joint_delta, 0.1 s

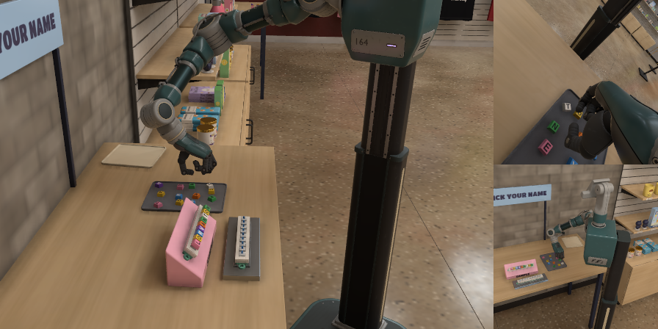R joints 15 68 -45 82 100 -84 -135, 303 -393 48, 1 0 -100, -69 72 0, 10, tips 17 29 106, 17 65 108, 7 43 74, -10 40 66, -21 39 60. Torso joints 859. Base. Camera 1329 456 678, -76 -51 -41, -56 83 2

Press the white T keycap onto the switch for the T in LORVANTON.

R528482439544412465420501t500499500i501500500m500500500r500500499l500500500 B500500500
